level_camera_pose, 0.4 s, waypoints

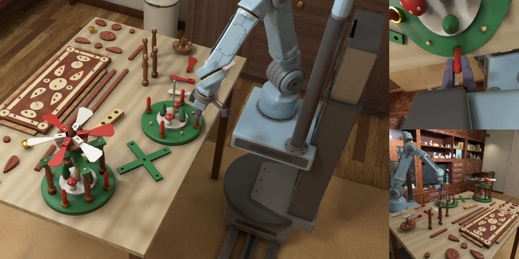R 92 1079 1196, -15 99 6, 37 0 93, 12. Base. Camera 1163, 5 69 72, 100 -8 0
R523770549485599506537500593012 B500500500

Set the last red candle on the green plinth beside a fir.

R523773549485599506537500593000
